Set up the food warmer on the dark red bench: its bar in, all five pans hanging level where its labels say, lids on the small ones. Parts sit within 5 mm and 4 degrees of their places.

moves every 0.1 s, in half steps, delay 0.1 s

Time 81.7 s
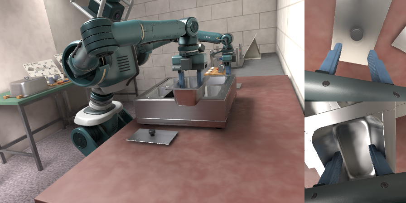C517 R528553447499600500589501455049e466498402 L605577584500600500545500589048e538508616

R509500615
R509500606502498499500
R507498594502498499500e550486551
R504498566e534488540
R504500539e521494525
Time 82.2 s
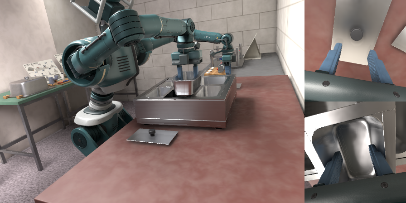C517 R530553475499600500591501458049e483494416 L605577584500600500545500589048e538508616

R502500518
hold
hold
R499498498500498500500
hold
hold
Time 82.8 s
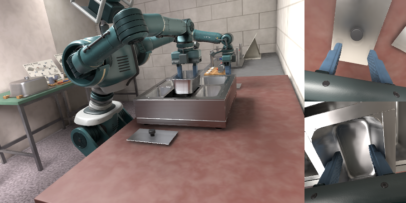C517 R530553479499600500591501458049e485493419 L605577584500600500545500589048e538508616

R495500512
R490500526
R483506539502500499500
R480516542
R486538530
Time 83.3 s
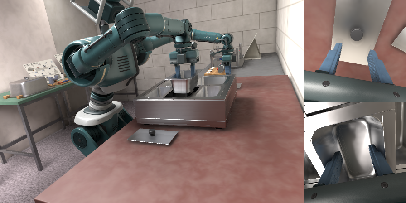C517 R528554484499600501591501458049e487493421 L605577585500600500545500589048e538508616

R495558512
R499566503
R498560501
R498546501
R500532500
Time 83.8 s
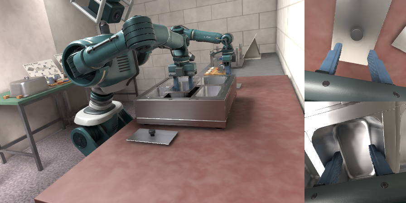C517 R526568488499600501591501458049e491500423 L605577584500600500545500589048e538508616

R500518500
R500508500500500500490
R500506500500500500490
R500508500501500502490
hold
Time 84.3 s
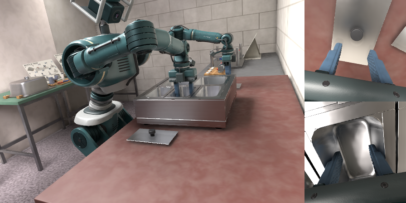C517 R527573488500600500591500458049e492502423 L605577584500600500545500589048e538508616

hold
hold
R498508501501500502490
R500502500500500500495
hold
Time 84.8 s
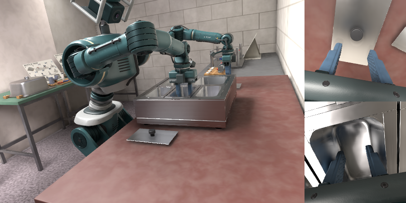C517 R527574488500600501591500458038e492502423 L605577584500600500545500589048e538508616

hold
hold
L493508504
L483518507
L478536511500498500500
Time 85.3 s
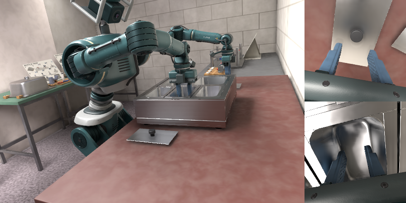C517 R527574488500600501591501458034e492502423 L604578585500600500545500589048e538508617

L479550513
L486546509
L496532501498500501460
L500520500500500500460
L500512500500500500460
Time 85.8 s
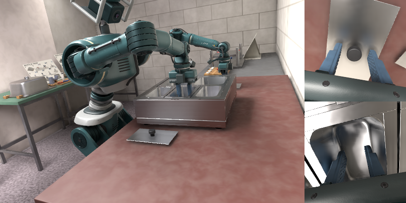C517 R527574488500600501591500458034e492502423 L600588587500600500545500590048e536512620

L500506500
hold
L500500500500500500460
L500500500500500500467
hold
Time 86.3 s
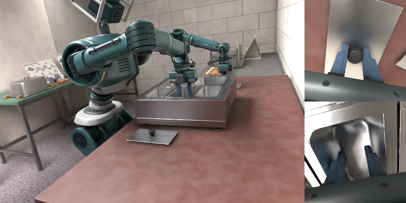C517 R527574488500600501591500458034e492502423 L600590587500600500545500590025e536512619

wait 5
L499502498
hold
hold
hold
R500484500 L500488500
R499466498e494480500 L499470498
R497446497e487466498 L495442485500508500500
R493434492500502500514 L487418466500518500500
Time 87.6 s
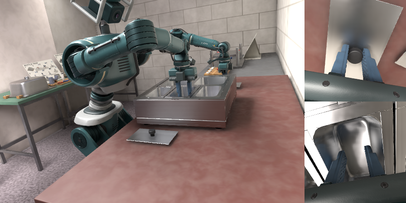C517 R526569488500600501591500458034e490498423 L600585586500600500545500589024e536510620

R480448471500520500500 L479408448501528502500
R465470448501540502500 L472412431501534502500
R456486434501552502500 L465420417500536500500
R453492431498556501500 L460432408500538500500
R450494430498558501500 L456450401501538502500e516466464
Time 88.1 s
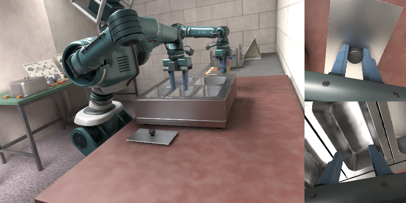C517 R520559478500600501577501436048e480494414 L593564571500600500567500575024e536504618

R450494428499558503500 L452468394501538502500e520468456
R450494428501556502500 L451484392500538500500e522476451
R450492430498558501500 L450494390498538501500e525480442
R450492430498558501500 L450498388498538501500
R452494427499556503500 L450500390498536501500
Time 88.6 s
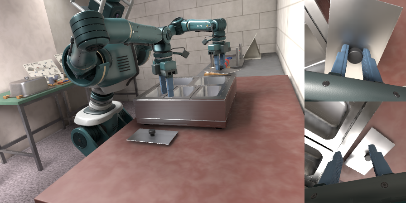C517 R506557458500600501532501405048e459493400 L580556542500600501589499545024e541496605

R452494427499556503500 L450500390499536503500
R450494430498558501500e407520479 L452498387498538501500
R450494430498556501500 L450500388498538501500
R454492433499554503500 L450500388500538500500
R465494448499542503500 L450500390500538500500e504494400
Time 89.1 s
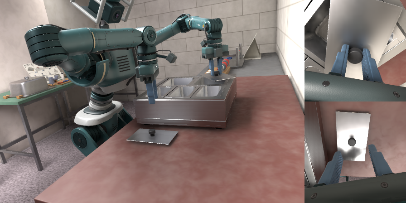C517 R492555438500600501478501402048e433500392 L567556512500600501599500511024e548494583

R478496465498528501500 L450498390498538501500e496494401
R488500483 L450500390498538501500
R496500495 L451500392498536501500
R500500500500500500500 L453500398498534501500
L459500412500530500500
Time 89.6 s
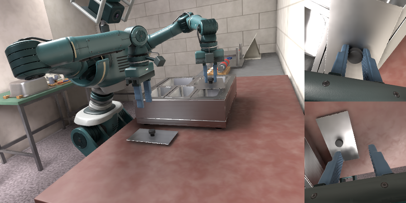C517 R487555430500600500456500410048e422505391 L553556481500600501597501475024e546494555

L471498436499522498500
L483498461497514499500
L495500483498506501500
hold
hold
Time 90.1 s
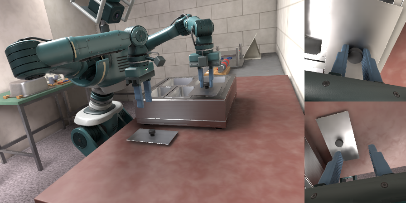C517 R487555430500600500456500410048e422505391 L546556466500600501591501458024e542497540

hold
L507502515499500498500
L513504527
L515502533499500498500
L514500529501500497500
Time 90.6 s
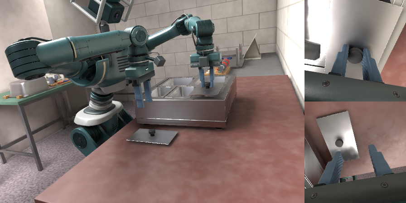C517 R487555430500600500456500410048e422505391 L548557470501600501591499458024e543497543

L508508518
L502520506
L500520500
L500512500500500500519
hold
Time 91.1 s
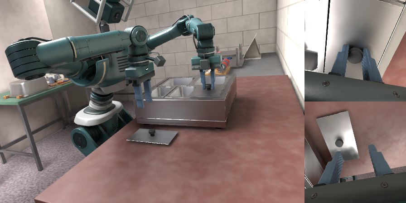C517 R487555430500600500456500410048e422505391 L549560473502600501591499458024e545498547

hold
hold
hold
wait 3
R504510505 L500486500
R507524515 L501472502
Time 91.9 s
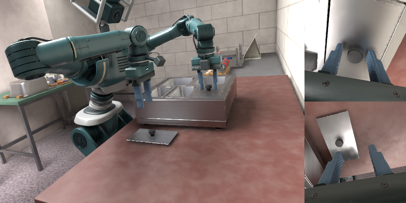C517 R487555430500600500456500410048e422505391 L549560473502600501591499458043e545498547

R512546530 L506460511
R518564543 L509458520500500500504
R520574548e564490503 L511472528e501478529
R518570545 L512490536500502500500
R513552534 L520498557500504500500
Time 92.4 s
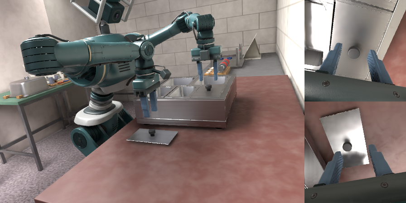C517 R491568439499600500456500410048e433504391 L551552477502600501591499458047e545493551

R507532521500502500500 L527500578500504500500
R504514511 L533500597500504500500
L537500610500506500500
L538500614501506502500
L541500615501506502500e492506606
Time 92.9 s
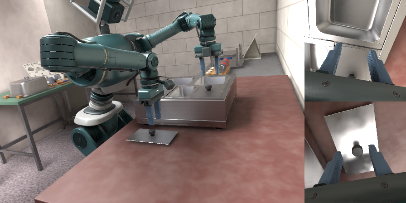C517 R493577444499600500455500411048e442504392 L558551499502600500589498454047e548493573

L541500615500506500500
L538498614502506499500
L539500616503506501500
L538500614501506502500
L538504614500506500500
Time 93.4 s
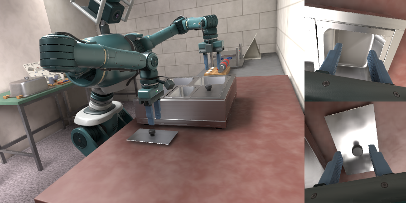C517 R493577444500600500455500411048e441504392 L569551531501600500586499449047e543497602

L538508614502506499500e462518573
L538516612503506501500
L540522611502506499500
L538528614502506499500
L538532612501506502500
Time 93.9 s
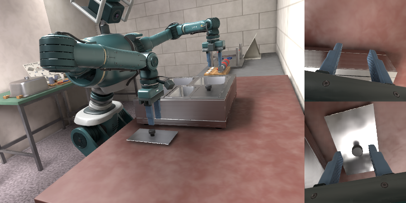C517 R493577444500600500455500411048e441504392 L580555562501600500583499444047e533504622

L536536608501506502500
L536540606502506499500
L536540608502506499500
L537540610500506500500e484510516
L536540608500506500500
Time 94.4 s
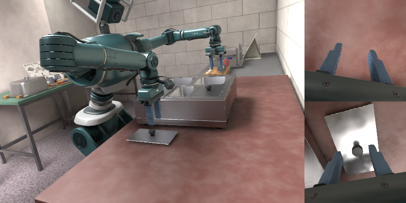C517 R493577444500600500455500411048e441504392 L590565592500600500579500439047e525512631

L535538604502506499500
L531536597502504499500
L529532585500504500500
L522522562500504500500
L516514537
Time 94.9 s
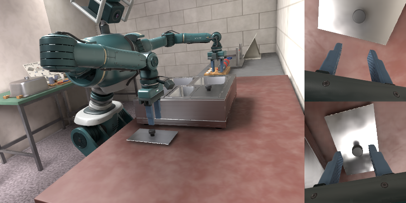C517 R493577444500600500455500411048e442504392 L599575620499600499576500435047e525514632

L507504515
hold
hold
L502500499
hold
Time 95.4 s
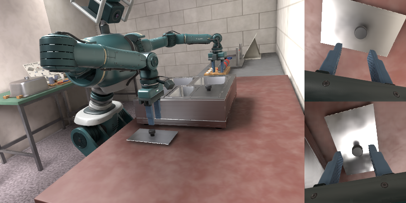C517 R493577444500600500455500411048e442504392 L601577625500600500576500435047e526515631

R500502500
R492510502
R485522507
R478540509499500498500
R476556512
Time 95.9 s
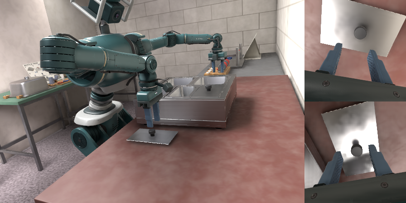C517 R491580445500600500455500411048e441505392 L601577625500600500576500435047e526515631

R485550507
R494536502500500500460
R498520501500500500460
R500512500500500500460
R500506500500500500464
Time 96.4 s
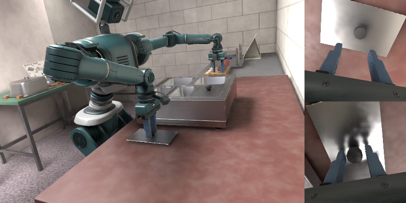C517 R488590446500600500455500411031e443510391 L601577625500600500576500435047e526515631

hold
R500502500
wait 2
R498490501
R498472501
R500440500e482470502
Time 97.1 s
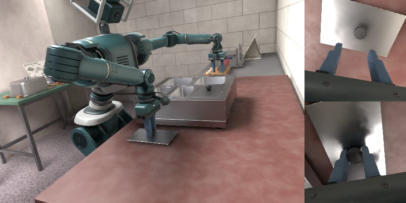C517 R488590446500600500455500411025e443510391 L601577625500600500576500435047e526515631

R502412499e476460503
R503392501e471460503
R503386501e477460507
R506394511e493456511
R509410522501498502500e510456512
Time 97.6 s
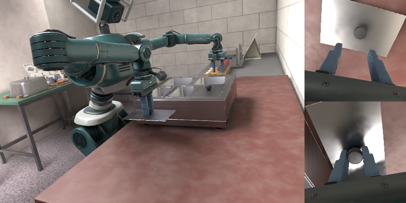C517 R488566446501600500455500411025e436501392 L601577625500600500576500435047e526515631

R512438530501480502500e528462514
R515460535500462500500e536468516
R517478541500452500500e545474517
R518486545500446500500e550476520
R519492546502444499500
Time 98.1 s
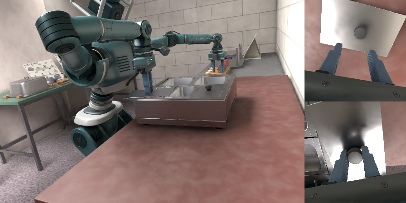C517 R491550455500600500479500402025e444491396 L601577625500600500576500435047e526515631

R517498547502444499500
R517500547502444499500
R519500546500444500500
R518500545500444500500
R516500545502444499500
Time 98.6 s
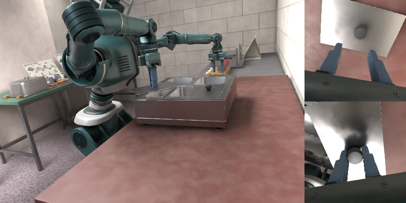C517 R496549468500600499532500405025e460487403 L601577625500600500576500435047e526515631

R517498547502444499500e547494529
R517500547500444500500e548494533
R517500547500444500500e549500535
R518500545502446499500e544504532
R514498538502454499500
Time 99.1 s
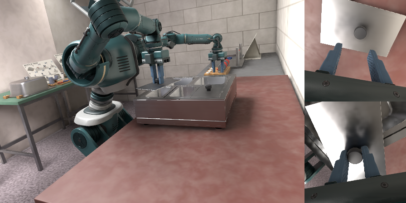C517 R501549481500600499577500436025e473487411 L601577625500600500576500435047e526515631

R512498530502464499500
R505500515500480500500
R501500504
R500500500
hold
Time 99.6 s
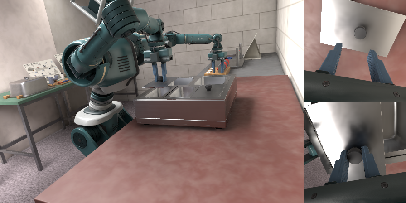C517 R503549487500600500591500459025e480488416 L601577625500600500576500435047e526515631

R501500502
R497502509
R492504521499500498500
R488512535
R484520543499502498500
R488534533
